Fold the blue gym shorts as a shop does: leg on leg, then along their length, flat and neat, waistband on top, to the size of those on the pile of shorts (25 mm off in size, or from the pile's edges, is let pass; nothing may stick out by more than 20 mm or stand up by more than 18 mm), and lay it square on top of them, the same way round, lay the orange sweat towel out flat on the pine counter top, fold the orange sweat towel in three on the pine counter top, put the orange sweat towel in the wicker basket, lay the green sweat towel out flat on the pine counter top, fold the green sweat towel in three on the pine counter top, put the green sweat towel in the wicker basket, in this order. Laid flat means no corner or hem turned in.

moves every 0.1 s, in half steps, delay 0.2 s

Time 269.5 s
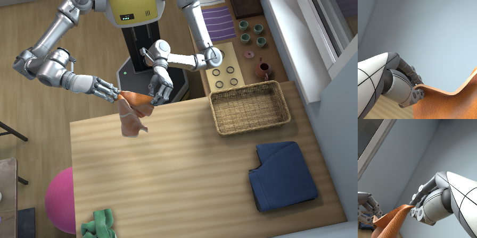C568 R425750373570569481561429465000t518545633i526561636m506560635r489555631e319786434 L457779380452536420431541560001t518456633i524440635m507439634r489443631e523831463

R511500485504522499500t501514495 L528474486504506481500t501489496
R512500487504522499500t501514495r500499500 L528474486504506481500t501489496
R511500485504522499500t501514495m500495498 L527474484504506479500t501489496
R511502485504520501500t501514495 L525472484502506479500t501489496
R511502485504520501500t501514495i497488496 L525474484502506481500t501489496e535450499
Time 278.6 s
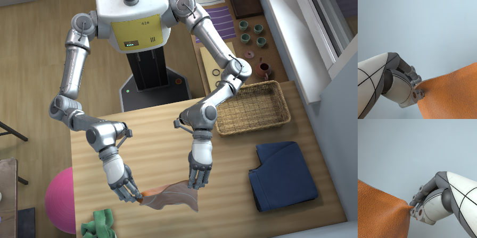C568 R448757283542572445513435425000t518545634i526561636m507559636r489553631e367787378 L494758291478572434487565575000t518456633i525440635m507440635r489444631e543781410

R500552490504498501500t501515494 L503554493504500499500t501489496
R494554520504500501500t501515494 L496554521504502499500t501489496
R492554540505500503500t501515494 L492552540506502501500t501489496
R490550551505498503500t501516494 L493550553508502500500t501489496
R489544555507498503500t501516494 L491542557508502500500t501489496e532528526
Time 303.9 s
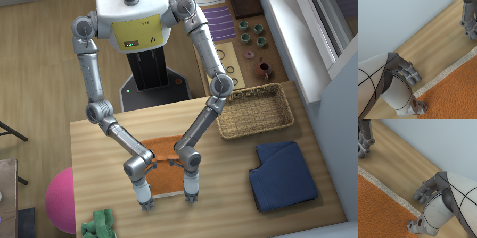C568 R444876299502600501522500402048t513519634i525582635m506582635r488584631e387834396 L490876306498600500494500600047t513481634i525418635m506418635r489417631e530807410

hold
R498502502 L499500504
R498504502 L499502504
R500506502
R500508502 L500502502
L500504500
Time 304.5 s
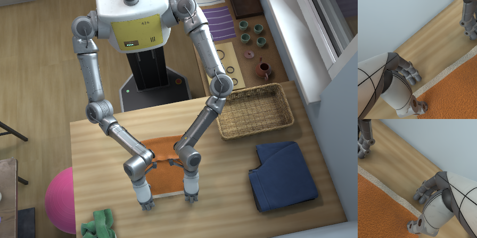C568 R444876299502600501522500402047t513519634i525582635m506582635r488584631e387834397 L490876306498600500494500600046t513480634i525418635m506418635r489417631e530807410

R499506504t500503500i500498500m500498500r500498500 Lt500499499i500501500m500501500r500502500
R499504504t500504500m500499500r500495500 L499504504t501495499r500504500
R499504506t501509499i500496500m500498500r500494500 L499504506t501490499i500504500r500505500
R499504506t500503500i500498500m500498500r500498500 L499502506t500497500i500502500m500502500r500502500
R497504507t500502500m500499500r500497500 L499502506t500500501i500501500m500501500r500502500
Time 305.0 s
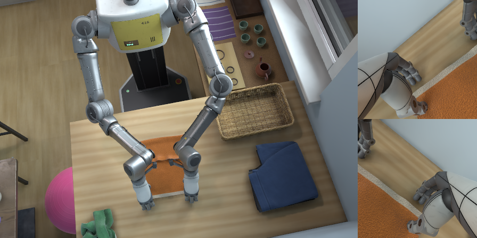C568 R444876300502600501522501402045t514520634i525581635m506581635r488581631e387834397 L490876306498600500494500600045t514479633i525418635m506418635r489420631e530807410

R497504507t500506499i500496499m500497499r500496500 L499502506t500496500i500503500m500503500r500503500
R498504509t500501500i500497500m500497500r500497500 L500502508t500500501
R498504509t500503500i500496500m500495500r500497500 L500502508t500498500i500504500m500504500r500503500
R499502506t500502501i500497501r500497500 L498502509t500498500i500504500m500504500r500504500
R499502506i500496500m500495500 L498504509t500498500i500504500m500504500
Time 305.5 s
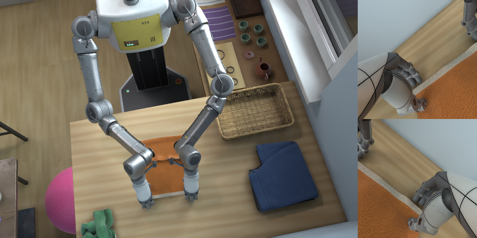C568 R443876301502600501522500402035t515526633i525576635m506578635r488575631e386836397 L490876307498600500494500600035t515474634i525423635m506421635r489424631e531807410

R497504507t500502501i500495500m500495500r500496500 L498504509i500504500m500504500r500504500
R498504509t500503500i500495500 L500504508t500499501i500504500m500504500r500503500
R498504509t500503500i500495500m500495500r500496500 L500504508t500499501i500504500m500504500r500504500
R497504507t500503500i500496500m500496500r500497500 L498504509i500504500m500504500
R497504507i500496500m500495500r500496500 Lt500499501i500505500m500504500r500504500
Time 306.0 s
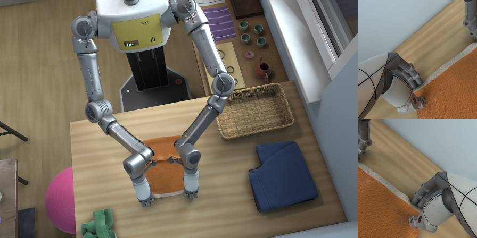C568 R443876302502600501522500402023t515531634i525570635m506571635r488570631e385837398 L490876309498600500494500600024t516468633i525429635m506428635r489429631e533808411

R497504507t500502501i500497500r500496500 L497504507t500499501i500505500m500504500r500504500
R499504506i500496500m500496500r500496500 L500504508t500499501i500505500m500504500r500505500
R499504506t500501501i500496500m500497500r500497500 L500504508t500498500i500504500m500504500
R500504508t500503501i500496500m500496500r500496500 L500504508t500498500i500504500m500504500r500504500
R498504509t500503501i500496500m500496500 L498504509t500498501i500504500m500504500
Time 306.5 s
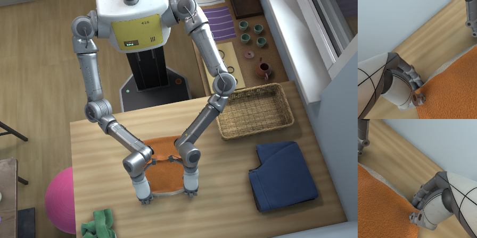C568 R443876303502600501522500402013t516536634i525565636m506565635r488565631e384838399 L490876310498600500494500600013t516463634i525435635m506433635r489435631e534808412

R497504507t500503501i500496500m500496500r500496500 L497504507i500504500m500504500r500504500
R497504507t501504500i500494500m500495500r500495500 L497504507t500499501i500506500m500504500r500505500
Rt501505500i500493499m500495500r500495500 Lt500497501i500506500m500505500
R499506504t501505500i500492499m500494500r500495500 Lt501497500i500507499m500506499r500505500
Rt500502500i499496499m500493499r500495500 Lt501495500m500506500r500505500
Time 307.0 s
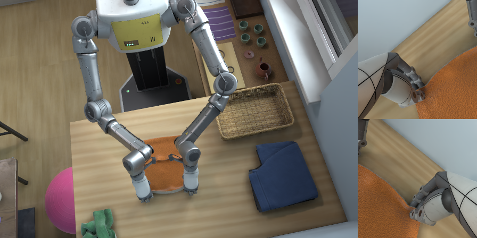C568 R443876305502600500522500402002t517541635i525560637m506560636r488559631e383839400 L490876311498600500494500600004t517459634i525440636m506438636r489442631e535808412

R499506504m500492498r500495500 L499506506t500499500i499504499m500507499r500505500
Rt501510497i498492497m500495497 Lt501496499i498506498m500503498
Rt502517495i498490497m499494497 Lt501489497i497510497m500505497
Rt503523492i497487495m499493495 Lt502482494i497514495m499506496
Rt503523492m499492496 Lt502480493i497515495m499508496
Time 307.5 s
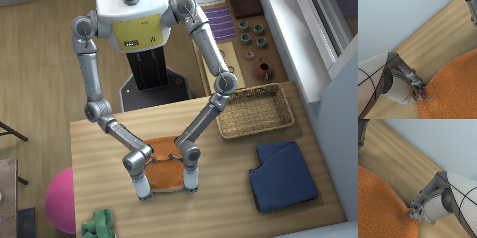C568 R443876305502600500522500402001t517540636i526557636m507557637r488552632e383839400 L490876312498600500494500600002t517459635i526441637m507440637r489448631e535808413

Rt503522492 L500506502t502480493
R498504500t503522493 Lt502480493
Rt503521493 Lt502480493
R498504502t503521493 L499504504t502480493
R496494509t502521493 L498494511t502480493
R495482515t502521493 L497482517t502480493
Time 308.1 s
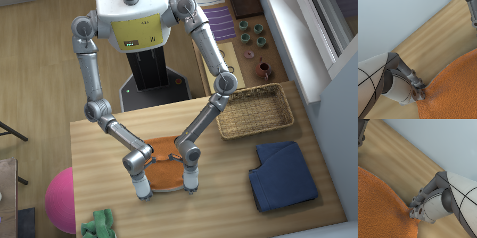C568 R443876305502600500522500402000t517542636i526558637m507558637r488552631e383839400 L490876312498600500494500600001t517459635i526443637m506440637r489448631e535808413

R496472521t502521493 L496472521t502480493
R497464523t502521493 L497466523t502480493
R495464524t502521493 L495464526t502480493
R495466524t502521493 L495466526t502480493
R495468526t502521493 L495466526t502480493
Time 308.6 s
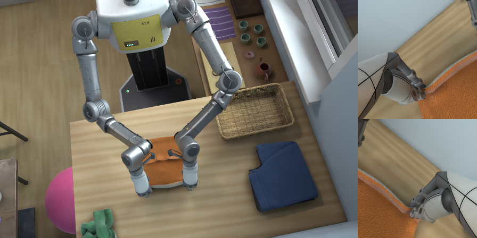C568 R442870309502600500522500402000t517542636i526559637m507558637r488552631e381840401 L489870316498600500494500600001t517459635i526443637m506440637r489448631e540806414

R496466527t502521493 L495466526t502480493
R494466528500500500500t502521493 L494466528498500500500t502480493
R494466530t503521492 L494468530t502480493
R494468532500500500500t503521492 L494470532t502480493e517480505
R494470532t503521492 L494470532t502480493e515480503
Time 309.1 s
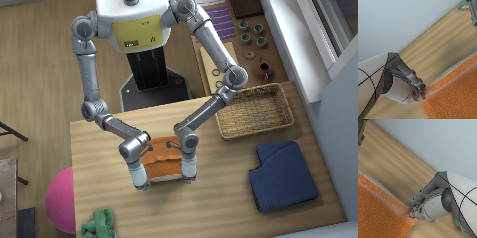C568 R441862316502600500522499402000t517542636i526559637m507558637r488552631e378842402 L488862323498600498493501600001t517459635i526443637m506440637r489448631e546803417

R494474532500500500500t503521493 L495470534t502480493
R495474534t503521493 L495474534t502480493
R495476536500500500500t503521493 L493476534t502480493
R493478534t503521493 L493478536500500500500t502480493
R493482534500500500500t503521492 L493482536t502480493
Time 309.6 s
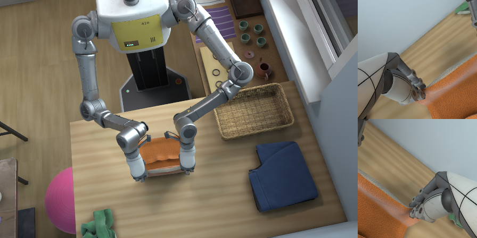C568 R439854324502600499522499402000t517542636i526559637m507558637r488552631e376844404 L487855331498600498494502600001t517459635i526443637m506440637r489448631e551799419

R493484536498500500500t503521492 L493486536t502480493
R493488536t503521492 L493488536500500500500t502480493
R493492536500500500500t503521493 L494490538t502480493
R494494538t503521493e488510511 L494494538498502498500t502480493
R494498538500500500500t503521493 L493498536t502480493
